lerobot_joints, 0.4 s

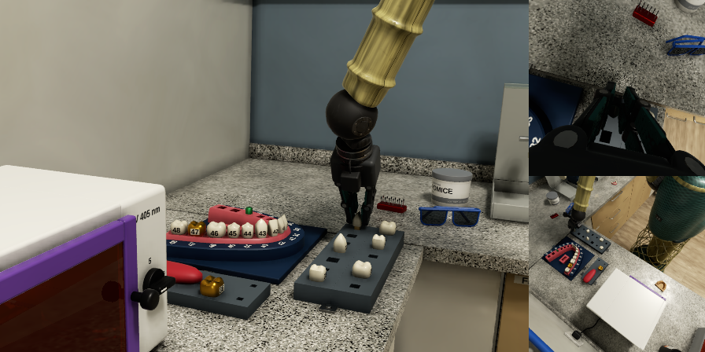R joints 139 2 0 113 -69 -32 129, 728 -341 64, 19 -47 -86, -93 -37 0, 17. Torso joints 666. Base. Camera 117 578 380, 67 -71 -23, -72 -69 2
{"j1.pos": 138.7, "j2.pos": 1.8, "j3.pos": 0.1, "j4.pos": 112.8, "j5.pos": -68.8, "j6.pos": -31.7, "j7.pos": 128.9, "grip.pos": 15, "t1.pos": 666.0, "forward.pos": 0.0, "left.pos": 0.0, "turn_left.pos": 0.0}

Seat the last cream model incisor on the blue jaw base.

{"j1.pos": 143.5, "j2.pos": 4.3, "j3.pos": 2.9, "j4.pos": 112.8, "j5.pos": -66.6, "j6.pos": -35.9, "j7.pos": 122.4, "grip.pos": 0, "t1.pos": 666.5, "forward.pos": 0.0, "left.pos": 0.0, "turn_left.pos": 0.0}
